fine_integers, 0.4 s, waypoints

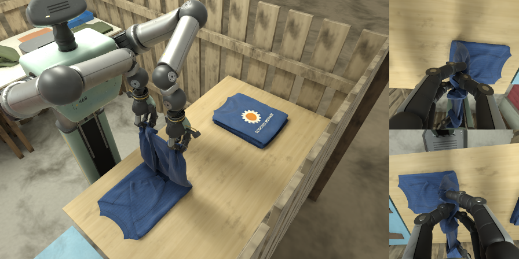R 306 87 264, -1 -1 -100, 0 100 -1, 3, tips 0 -7 142, 23 -6 142, 0 13 147, -23 -1 146. L 489 85 265, 1 0 -100, -1 -100 0, 3, tips 0 7 143, 23 13 139, 0 -14 147, -23 -2 145. Base. Camera 975 -385 1056, -45 52 -72, 77 64 -2
30615,8662,26427,14,-31354,97,267,0,-701,14219,2303,-555,14205,0,1336,14681,-2303,-119,14552,48945,8461,26460,-31369,81,-83,325,0,735,14283,2303,1282,13928,0,-1360,14672,-2303,-220,14536,0,0,0

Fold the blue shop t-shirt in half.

30595,7317,24408,0,-31356,90,0,0,1571,12764,2303,-1052,13930,0,-420,13952,-2303,-1493,13764,48985,7217,24391,-31416,54,-83,10,0,-1690,12666,2303,1355,13895,0,497,13919,-2303,1156,13801,-1,6,0
